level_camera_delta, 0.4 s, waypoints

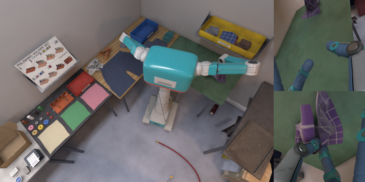R 732 1361 914, 13 98 15, 62 -20 76, 0, tips 0 -6 125, 83 0 119, 0 6 128, -85 0 118. L 202 1368 1083, 91 32 -28, -25 -13 -96, 32, tips 0 23 123, 95 0 109, 0 -23 124, -95 0 110. Base. Camera 2350, -7 89 45, 100 8 0

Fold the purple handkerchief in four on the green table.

R460470520491496508500t500522486i502500498m500468479r500500500 L500500500500499501501t500500500i501500499m500500500r499500499 B500500500
